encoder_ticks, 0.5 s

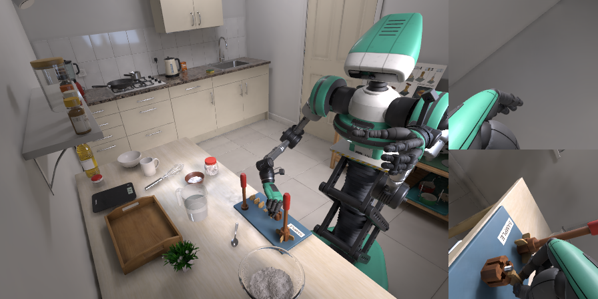R joints 11 30 -18 102 63 -60 -75, 478 -133 51, 41 6 -91, 11 99 12, 0, tips 15 38 124, 16 54 126, 6 44 68, -10 41 61, -21 40 55. L joints 41 -6 10 126 6 -62 75, 570 233 583, 81 -58 11, -57 -81 -14, 96, tips 15 12 123, 21 -106 124, 4 -106 125, -13 -107 122, -28 -104 102. Torso joints 292. Base. Camera 1086 430 855, -49 -72 -49, -79 60 -8
2176,2389,1843,3211,2761,1366,1193,0,15,38,124,16,54,126,6,44,68,-10,41,61,-21,40,55,2514,1985,2160,3479,2111,1337,2905,96,15,12,123,21,-106,124,4,-106,125,-13,-107,122,-28,-104,102,292,0,0,2048

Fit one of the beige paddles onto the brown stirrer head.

2131,2369,1859,3242,2669,1409,1286,0,16,43,123,17,49,125,6,44,68,-10,41,61,-21,40,55,2513,1985,2160,3480,2111,1337,2905,96,15,12,123,21,-106,124,4,-106,125,-13,-107,122,-28,-104,102,292,0,0,2048
